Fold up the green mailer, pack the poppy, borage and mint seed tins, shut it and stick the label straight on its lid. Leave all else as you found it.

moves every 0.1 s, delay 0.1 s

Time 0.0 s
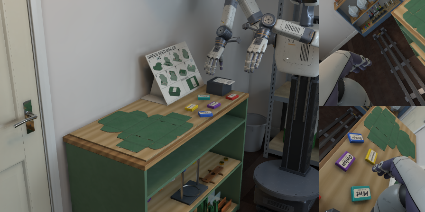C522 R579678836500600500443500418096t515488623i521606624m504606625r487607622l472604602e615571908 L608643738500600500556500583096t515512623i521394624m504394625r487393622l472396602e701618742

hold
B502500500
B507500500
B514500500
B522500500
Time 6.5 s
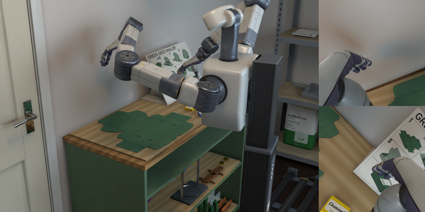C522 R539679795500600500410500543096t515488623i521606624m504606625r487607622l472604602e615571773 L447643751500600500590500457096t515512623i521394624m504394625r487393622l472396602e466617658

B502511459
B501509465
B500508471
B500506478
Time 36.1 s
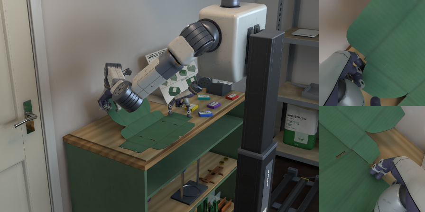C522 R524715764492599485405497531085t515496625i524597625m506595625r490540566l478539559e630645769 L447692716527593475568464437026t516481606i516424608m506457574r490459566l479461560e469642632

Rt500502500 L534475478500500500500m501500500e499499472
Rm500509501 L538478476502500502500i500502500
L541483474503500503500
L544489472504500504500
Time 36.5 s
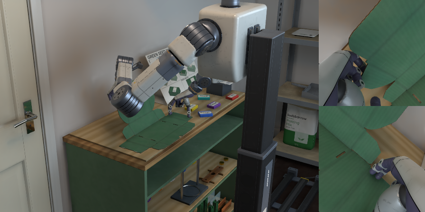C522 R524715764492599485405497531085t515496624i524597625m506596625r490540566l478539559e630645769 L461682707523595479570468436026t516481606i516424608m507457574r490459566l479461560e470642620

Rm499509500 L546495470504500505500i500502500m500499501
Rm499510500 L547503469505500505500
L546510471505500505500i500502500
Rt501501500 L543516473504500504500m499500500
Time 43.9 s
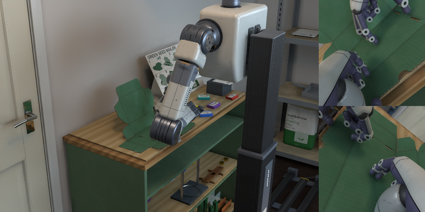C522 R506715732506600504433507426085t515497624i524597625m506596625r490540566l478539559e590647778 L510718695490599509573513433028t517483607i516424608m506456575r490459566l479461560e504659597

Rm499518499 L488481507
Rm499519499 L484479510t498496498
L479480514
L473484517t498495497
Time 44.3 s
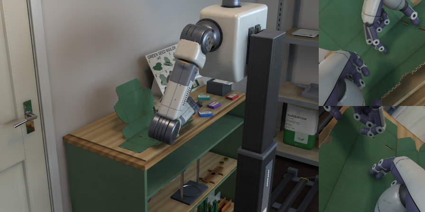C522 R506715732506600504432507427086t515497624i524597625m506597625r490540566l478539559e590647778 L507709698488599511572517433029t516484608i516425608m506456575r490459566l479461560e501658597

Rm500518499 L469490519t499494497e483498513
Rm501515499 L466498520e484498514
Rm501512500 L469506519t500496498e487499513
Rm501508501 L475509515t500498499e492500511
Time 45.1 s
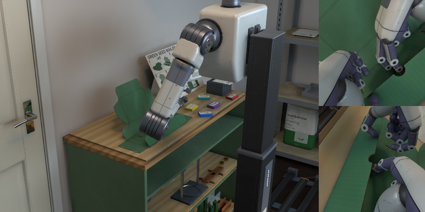C522 R505715732505600503432506427091t515497624i524597625m506609624r490540566l478539559e590647778 L491710708488599512572517433024t516479605i516425608m506456575r490459566l479461560e494657605

Rm500493503 L501496494t499502501
Rm500491503 L511483479
Rm500489503 L514475464501500500500
Rm500487503 L508475456501499499500t500501501e496479458
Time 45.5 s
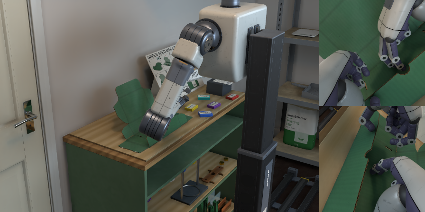C522 R505715731505600503432506426090t515497624i524597625m506607624r490540566l478539559e590647778 L494705701488598512572517433026t516481606i516425608m506456575r490459566l479461560e495655598

Rm500486503 L498483455504497496500e492472455
Rm500485503 L490494458507494492500e492466452
Rm500483503 L485504461510492489500e495463454
Rm500483503 L482508462512492488500e496459457
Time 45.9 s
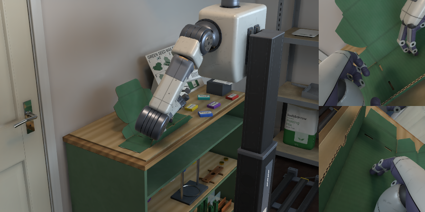C522 R504715731505600503433506426089t515497624i524597625m506605624r490540566l478539559e590648778 L493701685494598518577517439026t516482607i516425608m506456575r490459566l479461560e493646584

Rm500481503 L486507470510494490500
Rm500480502 L492504485505497494500
Rm500479502
Rm500479502
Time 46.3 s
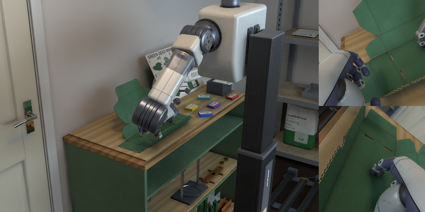C522 R504715731505600503433506426089t515497624i524597625m506603625r490540566l478539559e590647778 L489703675503595529583514446026t516482607i516425608m506456575r490459566l479461560e491634571

Rm500478502
Rm500477501
Rm500476501
Rm500478501 L500501502
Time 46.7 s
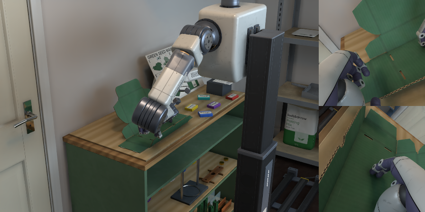C522 R504715731505600503433506426085t515497624i524597625m506597625r490540566l478539559e590647778 L489703676503596529583514446026t516482607i516425608m506456575r490459566l479461560e491634571

hold
Rm500484501
Rm500488501
Rm500491502 L500500501500499500500
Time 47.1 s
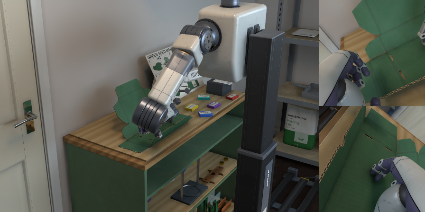C522 R504715731506600504433507426081t515497624i524597625m506588625r490540566l478539559e590647778 L489703676503596529583514446026t516482607i516425608m506456575r490459566l479461560e491634571

Rm500495502
Rm500498502
Rm500502503 L499501502
Ri499500500m500504503 L500511502
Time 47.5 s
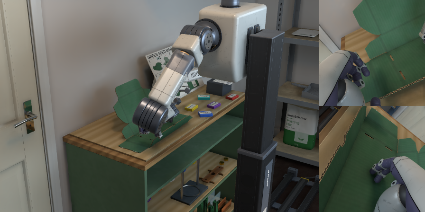C522 R504715731506600504433507426080t515497624i524598625m506586625r490540566l478539559e589647778 L489703676503596529584514447026t516482607i516425608m506456575r490459566l479461560e492634571

Rm500506503 L501526503500501500500
Rm500508503 L501532508
Rm500510503 L499526516
Rm500511503 L490510523499500499500
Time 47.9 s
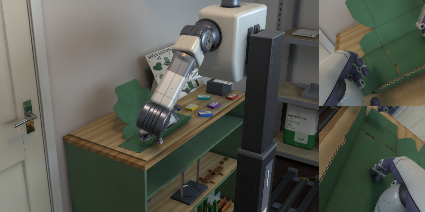C522 R505715731506600504433507426081t515497624i523597625m506588625r490540566l478539559e590647778 L490712678503596529583514446026t516482607i516425608m506456575r490459566l479461560e494638573

Rm500513502 L479497527498500497500e483507521
Rm500514502 L476490531497500496500e477505525
Rm500515502 L483489535496500495500
Rm500517502 L497492537496500494500
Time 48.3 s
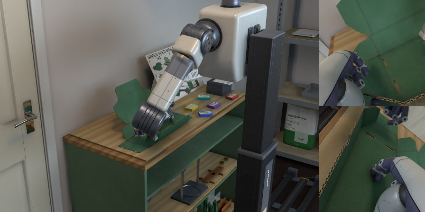C522 R505715732506600504433507426082t515497624i523597625m506589625r490540566l478539559e590647778 L483710690507596526584508446027t516482607i516425608m506456575r490459566l479461560e488644585

Rm500519501 L509497537496500493500t501499499
Rm500520501 L517505531496500495500
Rm500521501 L519510524
Rm500522501 L518513516e509514518
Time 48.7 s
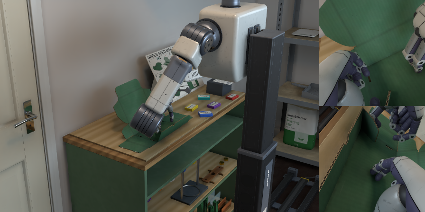C522 R505715732506600504433507427083t515497624i523597625m506591625r490540566l478539559e590647778 L489711703514597521584500445026t516481606i516425608m506456575r490459566l479461560e489651597

L515514510
Rm500522500 L499508498500500499500t501500500
Rm499523499 L477498483499500497500
Rm499523499 L459492472497500494500
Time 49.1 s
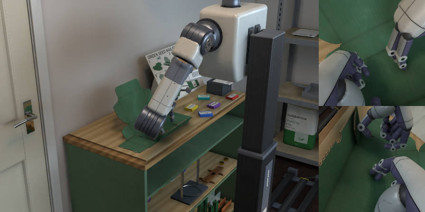C522 R506715732506600504432507427083t515497624i523597625m507592625r490540566l478539559e590647778 L489713702515597521584499445026t517481606i516425608m506456575r490459566l479461560e488651597

Rm499523499 L455493468494500491500
Rm499524499 L452499471493500489500e469466486
L448503478492500488500t499500500
Rm500525498 L448508494492500488500
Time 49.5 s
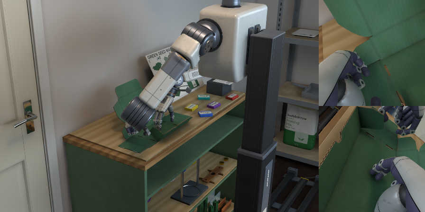C522 R506715732506600504432507427083t515497624i523597625m506592625r490540566l478539559e590647778 L472712690528595512583483446026t517481606i516425608m506456575r490459566l479461560e477638591

Rm500526498 L451513510493500489500
L469513522495500492500
Rm500526498 L492506526
L514495517499500498500
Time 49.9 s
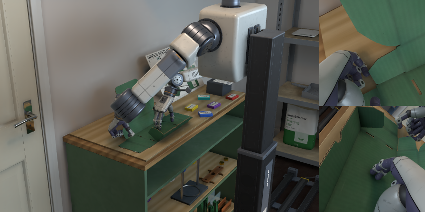C522 R505715732506600504432507427085t515497624i523597625m506596624r490540566l478539559e590647778 L460715696539592506580470448025t516481606i516425608m506456575r490459566l479461560e471638602

Rm499523498 L526483501
L533477496
Rm500516499 L535478504e501500497
Ri501500500m500512500 L532485515500500501500m501501500
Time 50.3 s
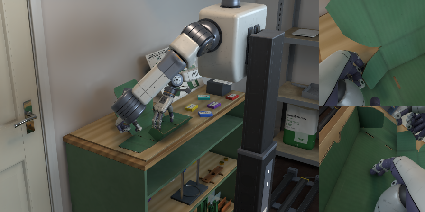C522 R505715732506600504432507427091t515497624i523598625m505608623r490540566l478539559e590647778 L472708697539592506580469448026t516481606i516424608m506456575r490459566l479461560e472638600

Rm501507501 L528493526501500502500
Rm501502502 L523503529502500503500
Rm501497503 L515511527
Rm500492503 L509515522501501502500
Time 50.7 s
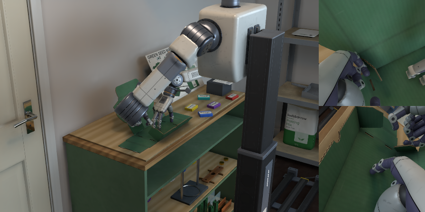C522 R505715732506600503432506427094t515497624i524597625m506614623r490540566l478539559e590647778 L480707706536593507581473448025t516481606i516425608m507457575r490459566l479461560e474643606

Rm500489503 L505516518
Rm501486503 L498507499
Rm501484504 L490492474e494485473
Rm501482504 L489486467e492481467
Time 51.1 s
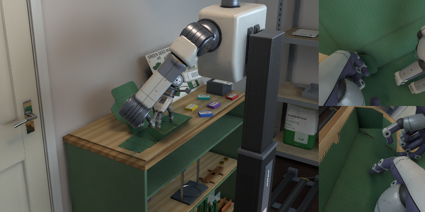C522 R504715732505600503432506427093t515497624i524597625m506611623r490540566l478539559e590647778 L481709707535594508581474447025t516481606i516425608m507457575r490459566l479461560e475645608

Ri499500500m500479504 L494491480
Rm500477503
Rm501477503
Rm501475502
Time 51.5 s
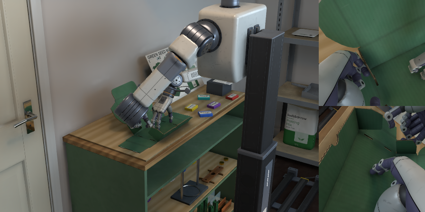C522 R504715731505600503432506427091t515497624i523597625m505608624r490540566l478539559e590648778 L480707701535593508581474447025t516481606i516425608m507457575r490459566l479461560e474642603

Rm501473502
Rm501473501
Rm500475501 L498500498501501500500
Rm500478501 L492498490502507502500
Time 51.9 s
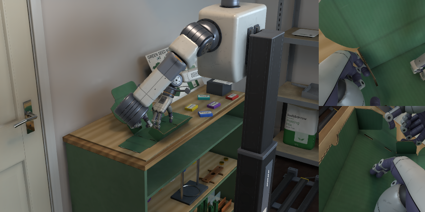C522 R504715731505600503433506426085t515497624i523597625m507595624r490540566l478539559e590648778 L479707701535593508581475447025t516481606i516425608m507457575r490459566l479461560e474642602

L485496480503514503500
Rm500486501 L481495474503518504500
Rm499489502 L483496473504519504500
Rm499493502 L487498478504519504500
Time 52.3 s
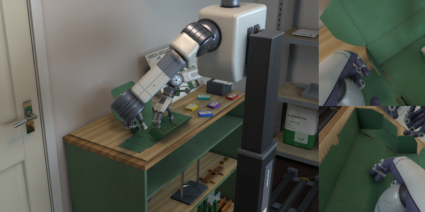C522 R504715731506600504433507426081t515497624i523597625m507587624r490540566l478539559e590648778 L474705693532595505570480432025t516481606i516425608m507457575r490459566l479461560e472635595

Ri501500500m499497502 L491500484504519504500
Rm500501503 L495502490504519504500
Rm500503503 L496503493504519505500
Rm500505503 L497503494504518504500
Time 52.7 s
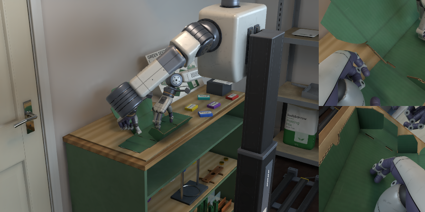C522 R505715731506600504433507426080t515497624i524598625m506586625r490540566l478539559e590647778 L471705686526596503548490413025t516481606i516425608m507457575r490459566l479461560e469625587

Rm500508503 L497503493504518504500
Rm500510503 L498503493504519504500
Rm500511503 L498503493504519504500e489483502
Rm499513503 L497503494504519504500
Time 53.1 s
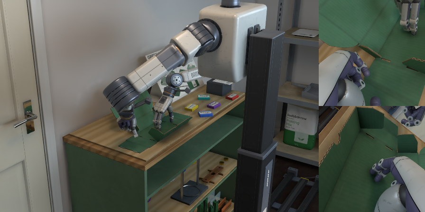C522 R505715731506600504433507426081t515497624i524598625m506587625r490540566l478539559e590647778 L470706684522598502527496404025t516481606i516425608m507457575r490459566l479461560e467621586

Rm499515502 L497504494503519504500
Rm499516502 L497504493503518504500
Rm500518502 L497504493504518504500
Rm500519502 L497504493504519505500
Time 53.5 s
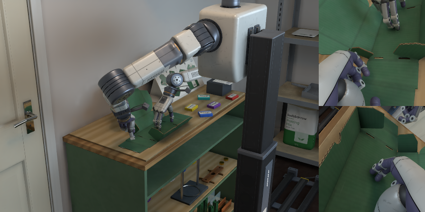C522 R505715732506600504433507426082t515497624i524598625m506589625r490540566l478539559e590647778 L469707680516599503499503400025t516481606i516425608m507457575r490459566l479461560e462615588

Rm500520501 L497504494504519505500
Rm499522501 L498504494504519504500
L498504494504519504500
Rm499523500 L498504495504519504500
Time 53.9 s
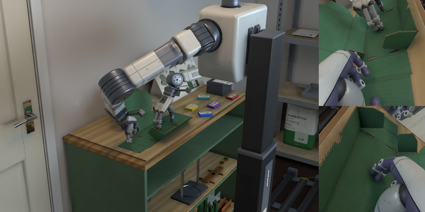C522 R505715732506600504433507426083t515497624i524598625m506591625r490540566l478539559e590647778 L469709678510599505473507404025t516481606i516425608m507457575r490459566l479461560e463616587

Rm499524499 L497504495504519504500
L497505495504519504500
Rm500525499 L497507495504517504500
L497514495502511502500
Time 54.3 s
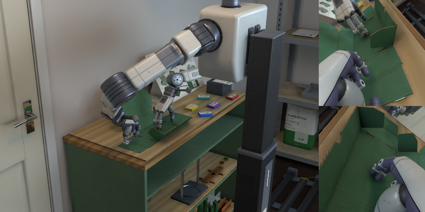C522 R506715732506600504433507427083t515497624i524598625m506592625r490540566l478539559e590647778 L469710676506599509449510415025t516481606i516425608m507457575r490459566l479461560e465619588

Rm499525498 L496520494e501508506
Rm499526498 L497515496
L497507498
Rm499526498
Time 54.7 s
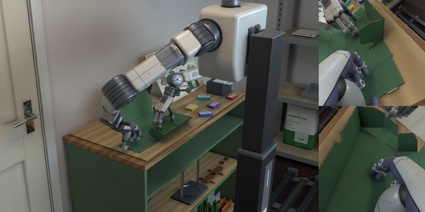C522 R506715732506600504433507427085t515497624i524598625m506596624r490540566l478539559e590647778 L468715674506599509445510417025t516481606i516425608m507457575r490459566l479461560e465621589

hold
Rm500520499
Rm500516499
Rm500512500
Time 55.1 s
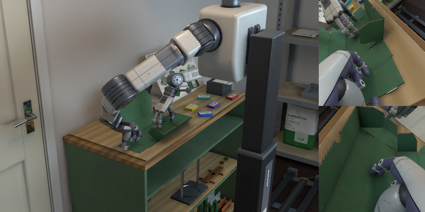C522 R505715732506600504432507427091t515497624i524597625m506607623r490540566l478539559e590647778 L468715674505599509446510417025t516481606i516425608m507457575r490459566l479461560e465621589

Rm501507501 L497501500
Ri499500500m501503502
Rm501498503 L497501500
Rm501494503
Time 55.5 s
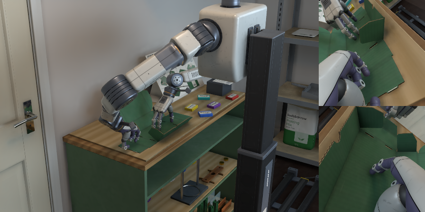C522 R505715732506600503432506427093t515497624i524597625m506613623r490540566l478539559e590647778 L468715674505599509446510417025t516481606i516425608m507457575r490459566l479461560e465621589

Rm501491503
Rm501488503
Rm501486504 L498506500
Rm501484504 L497514501
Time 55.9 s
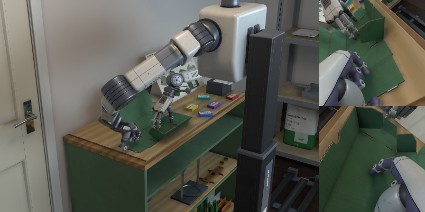C522 R504715731505600503432506427092t515497624i523597625m506610623r490540566l478539559e590647778 L467715674506599509446510417025t516481606i516425608m507457575r490459566l479461560e465621589

Rm501482504 L498517501
Rm501480503 L499513502
Rm501479503 L501507504
Rm500477502 L503505506
